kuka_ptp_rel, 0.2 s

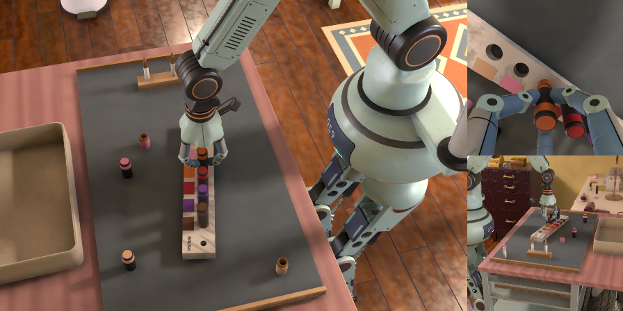R joints -6 28 114 0 34 -77, 445 45 86, -1 1 -100, 12 99 0, 16, tips 0 -16 145, 14 8 145, -15 8 145. Torso joints 317. Base. Camera 596 783 1073, -18 -58 -79, -96 27 2

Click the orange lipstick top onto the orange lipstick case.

PTP_REL {A1 0.01, A2 0.44, A3 -0.01, A4 0.00, A5 -0.41, A6 0.00}
GRIP(14.8)
